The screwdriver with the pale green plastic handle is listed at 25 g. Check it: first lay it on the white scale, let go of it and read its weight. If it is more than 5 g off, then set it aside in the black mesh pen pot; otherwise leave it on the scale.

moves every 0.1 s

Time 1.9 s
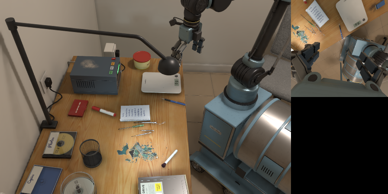C544 R543672489501600500575500566120

R501499499500500500487
R494506495500497500500
R485516490500492500476
R474527485500487500500
R466533481500483500483
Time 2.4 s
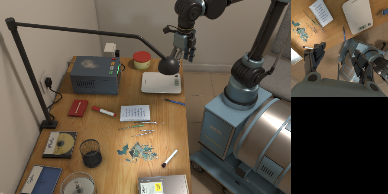C544 R535680485501600500566500576091

R461536478500481500500
R461537477500480501483
R461536478500481501500
R461536478500481501483
R460536478500481500500
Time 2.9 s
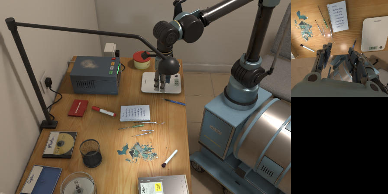C544 R515699473500600500535500594054

R461536478500481500483
R461537478500481501500
R462537478500480501500
R463538479500480501500
R464539480500481501500
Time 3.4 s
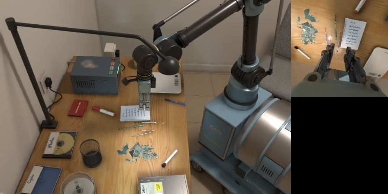C544 R495719462500600500501500600040

R468539482500483501500
R473537484500484500500
R480531488500489500500
R487526492500495501500
R494516496
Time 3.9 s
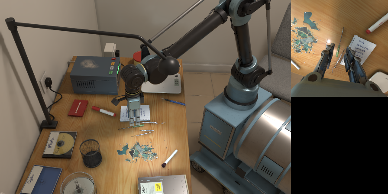C544 R483736456500600500481500598040

R498507498500500500500
R500500499
hold
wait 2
R501499499
R501498498
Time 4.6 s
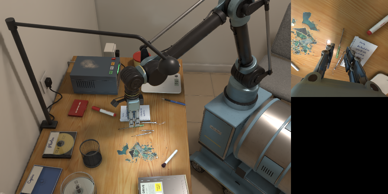C544 R483737456500600500481500598040

hold
R501499499
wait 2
R499505500500499500477
R498511501
R498516501
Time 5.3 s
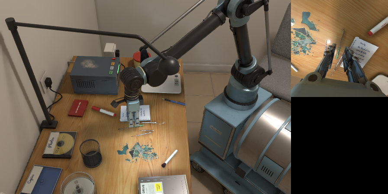C544 R482739456500600500480500598021

R499517500
R500515499
R501512499
R501507499
R500504500
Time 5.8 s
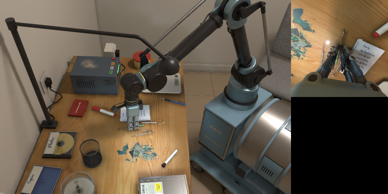C544 R482746456500600500480500598017

hold
R501500499
R501500499500500501490
hold
hold
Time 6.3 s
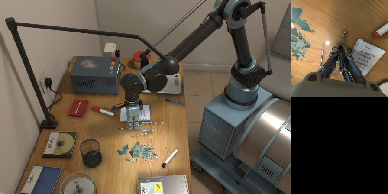C544 R482747456499600500480500598009

hold
R500498499
R500493499500500500497
R501487499
R501481500
R501477499
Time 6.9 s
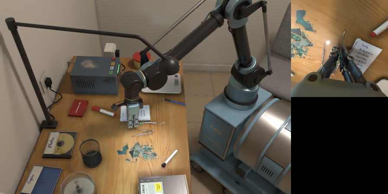C544 R482742456500600500480500598009

R501476499
R501479499
R500487500
hold
hold
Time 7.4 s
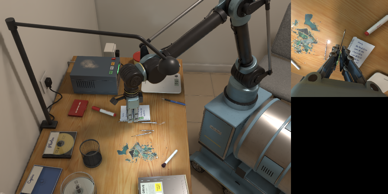C544 R482734456500600500480500598009

R501500499
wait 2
R506498511500505500500
R512497524500510500500
R518495536500514500500
R521494541500517500500
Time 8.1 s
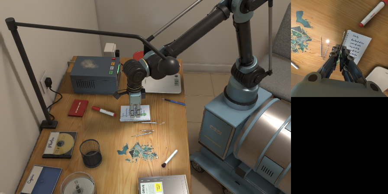C544 R486733465500600499492500600009

R523493545501519499500
R523494545501519499500
R522494545501519500500
R523494546500519500500
R523495546500518500500
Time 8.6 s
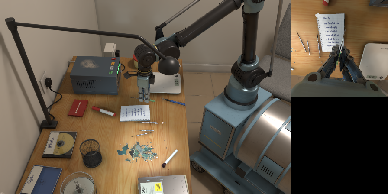C544 R497731489500600499526501597009

R523496546501518500500
R523497545501519499500
R522498545501519499500
R522500545501519500500
R523503545501519500500
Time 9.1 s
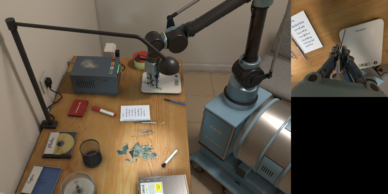C544 R508730513500600500556500583009

R522508544501518500500
R520513541501517499500
R516517532501512499500
R510519521
R505517509501501500500
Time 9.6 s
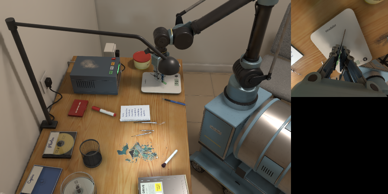C544 R517737531501600500574500567009

R502513502
R501508499
R500505499500500500521
R500502499
hold
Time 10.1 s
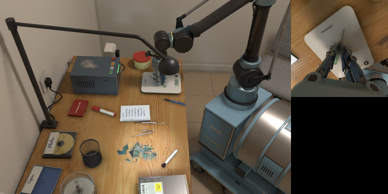C544 R518742532500600500575500567029

hold
R500497499
R500491499
R501483499
R501476499
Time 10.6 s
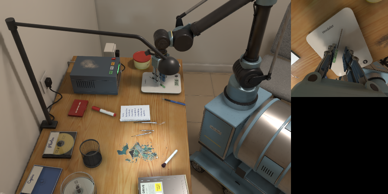C544 R517739532501600500575500567030

R501474499
R500483499
R501493499
hold
hold
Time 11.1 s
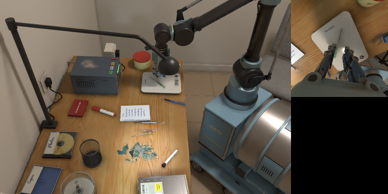C544 R518732532501600500575500567030

R505504491501500500492
R511508481501501500500
R516513473
R517516471500501500500
R513517478499501500500
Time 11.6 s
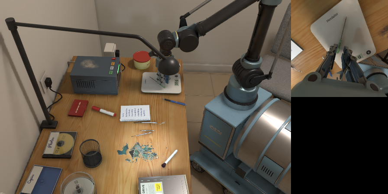C544 R523737523500600501575499566022

R507514487499501500500
R503510495
R501506498
R501502499
hold
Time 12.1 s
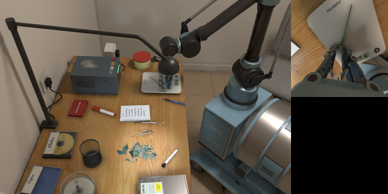C544 R525742520500600500576500565022

R501500499500500500484
hold
hold
hold
R500498499
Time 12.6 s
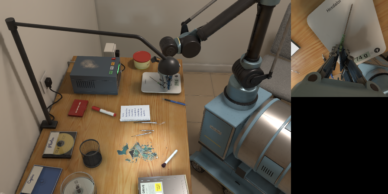C544 R525743520500600500576500565010

R500493499
R501487499
R501480500
R501476500
R500476499
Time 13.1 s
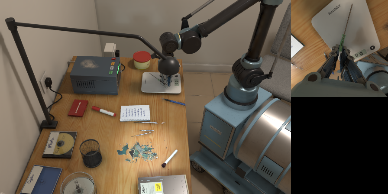C544 R525735520501600500576500565010

R501479499
R500487499
R501495499
hold
hold
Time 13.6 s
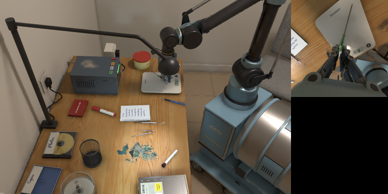C544 R525730520500600500576500565010

R493493488497501498500
R484486477494501496500
R476480466491502494500
R472478460489503494500
R470477457488503493500
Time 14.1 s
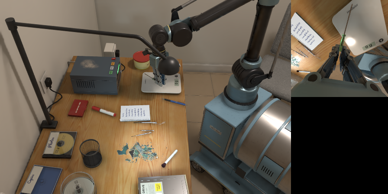C544 R515722505509599487578501562010

R469477456487502493500
R469478456487502493500
R469479456487503493500
R469480455487503492500
R469480455487503492500
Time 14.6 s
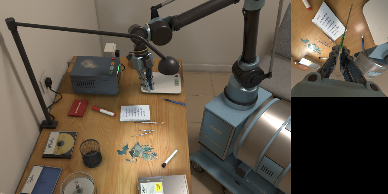C544 R499711483521592466581503559010

R468481455487503493500
R469482455487503493500
R468483455487503493500
R468483455487503493500
R468484454487503493500
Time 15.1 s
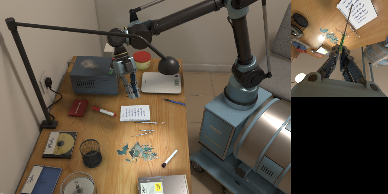C544 R483701460530579447584504554010

R468485454487503492500
R467486454487503492500
R467486454487503493500
R468487454487503493500
R468488454487504493500
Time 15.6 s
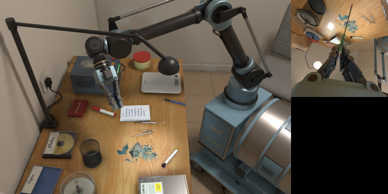C544 R466694437538562431587503550010

R467490453487504492500
R467491453487503492500
R467492454487503493500
R468493456488504493500
R472495461490503494500
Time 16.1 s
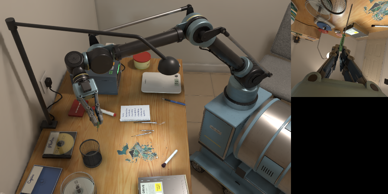C544 R450690414541541418589500545010

R477496467492502495500
R482497474495502498500
R487498481
R493499489499501500500
hold
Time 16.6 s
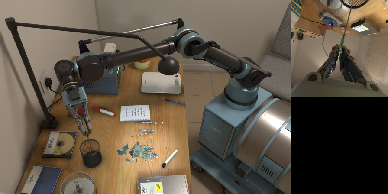C544 R442689404541535416590500543010

hold
hold
R500514501
R499529502
R498543504
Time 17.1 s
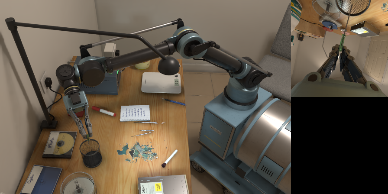C544 R442697405540534415590500543010

R499548504500500500500
R499545504
R499536503
R500525502
R500516501
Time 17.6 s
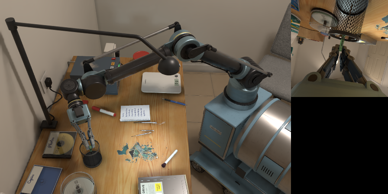C544 R441716407540534415590500543010

R500509500
R500505500500500500514
R501502500
hold
hold
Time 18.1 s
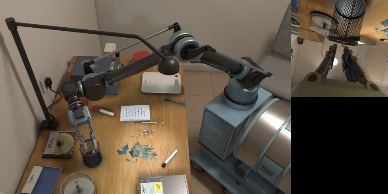C544 R441718407540534415590500543024

R500498500
R499491503
R497482507500500500516
R494471513
R492464519500500500540
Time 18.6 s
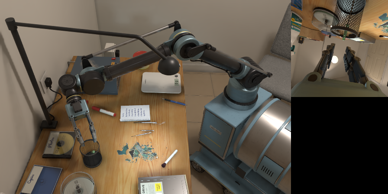C544 R439710412540534415590500543045

R490459523
R490460523500500500526
R491466520
R493473516
R496484508
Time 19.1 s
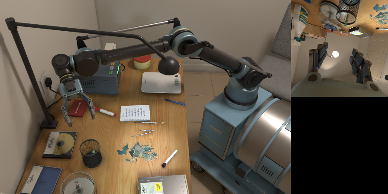C544 R434693422540534415590500543080

hold
hold
hold
hold
hold
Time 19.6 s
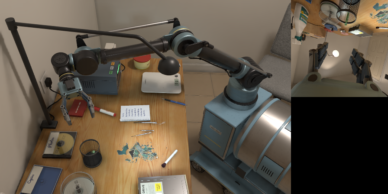C544 R434692422540534415590500543081

hold
hold
hold
hold
hold
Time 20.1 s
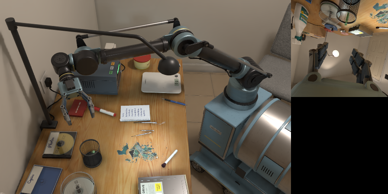C544 R434692422540534415590500543081

done
